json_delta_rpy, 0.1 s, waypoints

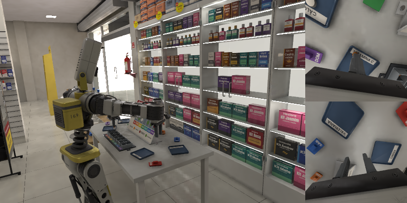R 379 -301 101, 0 0 -100, -97 -25 0, 40. L 434 308 24, 1 0 -100, -34 -94 0, 0. Base. Camera -534 -1210 589, 68 71 -20, 71 -70 -5

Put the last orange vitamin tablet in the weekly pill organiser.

{"right": {"position": {"x": 0.4, "y": 0.2, "z": 0.1}, "rotation": {"roll": 0.0, "pitch": 0.1, "yaw": 0.4}}, "left": {"position": {"x": -10.1, "y": -4.3, "z": -2.9}, "rotation": {"roll": -0.1, "pitch": 0.4, "yaw": 0.1}}}
